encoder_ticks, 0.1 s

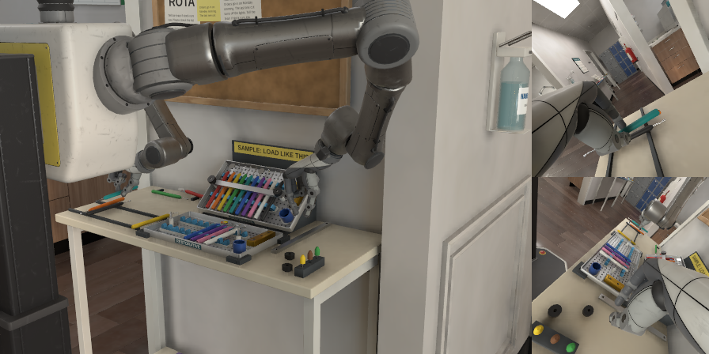R joints 83 79 -123 108 -29 29 79, 473 -271 116, 0 0 -100, 0 100 0, 6, tips 16 33 134, 18 62 135, 7 48 68, -11 46 60. L joints 89 37 -130 101 -100 97 2, 454 348 71, 0 44 -90, 11 -89 -44, 0, tips 17 -38 134, 18 -61 135, 7 -47 72, -11 -45 63. Torso joints 819. Camera -645 -1021 545, 77 59 -25, 60 -80 -1
2994,2945,646,3281,1714,2382,2949,6,16,33,134,18,62,135,7,48,68,-11,46,60,3066,2466,566,3200,916,3146,2068,0,17,-38,134,18,-61,135,7,-47,72,-11,-45,63,819

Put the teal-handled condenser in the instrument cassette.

2994,2944,646,3280,1715,2382,2949,5,16,33,134,18,62,135,7,48,68,-11,46,60,3052,2470,624,3097,1076,3194,2080,1,18,-48,131,19,-51,131,7,-47,69,-11,-45,61,819
